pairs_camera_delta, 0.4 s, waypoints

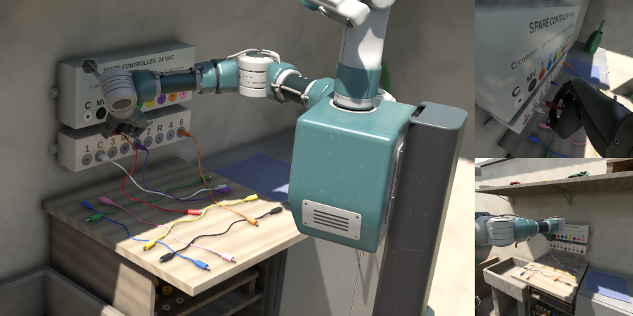R -293 -51 1848, -46 68 57, 57 -27 78, 2, tips 18 35 106, 19 57 108, 6 45 62, -10 44 55, -22 42 50. Base. Camera 864, 9 -92 -38

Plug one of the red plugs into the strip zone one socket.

position x=-29 y=+63 z=+8 rotation rx=+2.3 ry=+4.4 rz=+0.1 grip=-2 thumb thumb_x=+1 thumb_y=+8 thumb_z=-4 index index_x=+1 index_y=-9 index_z=-5 middle middle_x=+0 middle_y=+0 middle_z=+0 ring ring_x=+0 ring_y=-1 ring_z=+0 little little_x=+0 little_y=+0 little_z=+0 | base forward=+0 left=+0 turn_left=+0.0
